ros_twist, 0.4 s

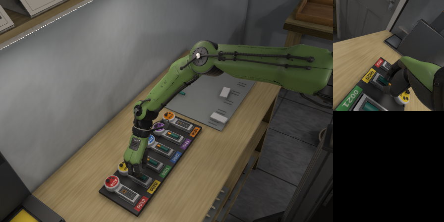R 206 -653 63, 0 3 -100, 100 1 0, 18, tips 15 30 125, 23 64 126, 6 63 125, -10 40 66. Base. Camera 647 -244 918, -60 -39 -70, -50 87 -5

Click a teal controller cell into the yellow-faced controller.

twist: {linear: {x: -0.008, y: 0.007, z: -0.023}, angular: {x: -0.05, y: -0.02, z: -0.03}}
gripper: {position: 0.019}
thumb: {thumb_x: 0.000, thumb_y: 0.000, thumb_z: 0.000}
index: {index_x: 0.000, index_y: 0.000, index_z: 0.000}
middle: {middle_x: 0.000, middle_y: 0.000, middle_z: 0.000}
ring: {ring_x: 0.000, ring_y: 0.000, ring_z: 0.000}
cmd_vel: {linear: {x: 0.000, y: 0.000}, angular: {z: 0.000}}
